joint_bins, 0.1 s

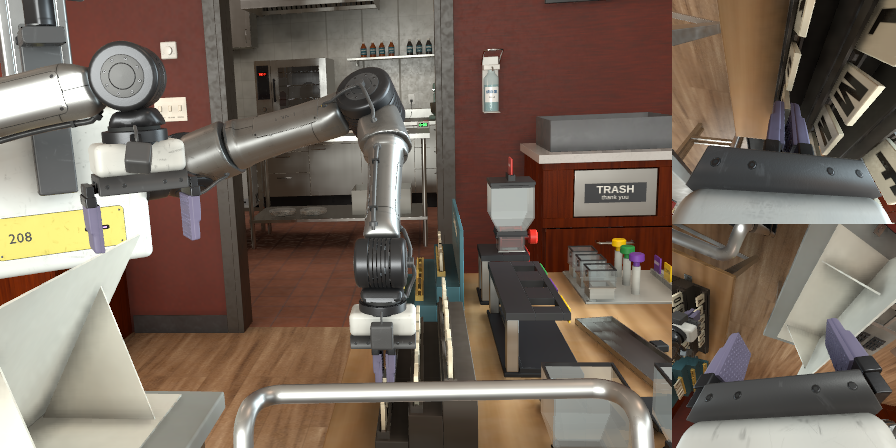R joints 103 6 -84 72 -80 101 -112, 552 45 357, 0 0 -100, 0 -100 0, 94. L joints -62 132 25 101 105 -46 2, 493 389 83, 0 0 -100, 57 82 0, 5. Torso joints 280. Base. Camera 1329 -110 508, -87 45 -19, 46 88 -5

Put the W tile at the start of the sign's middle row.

128 128 128 128 128 128 128 255 135 126 126 134 127 125 131 0 128 128 128 128
